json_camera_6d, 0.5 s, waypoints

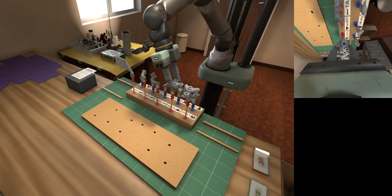R 101 -62 573, 34 88 34, 61 -48 63, 38. Base. Camera 491, 0 -79 -61
{"arm": {"position": [0.101, -0.062, 0.573], "rotation": [-0.717, 0.008, 0.697, 0.610, -0.476, 0.633], "gripper": 0.038}, "base": [0.000, 0.000, 0.000]}

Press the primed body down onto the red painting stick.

{"arm": {"position": [0.103, -0.062, 0.573], "rotation": [-0.725, -0.001, 0.689, 0.610, -0.467, 0.641], "gripper": 0.035}, "base": [0.000, 0.000, 0.000]}
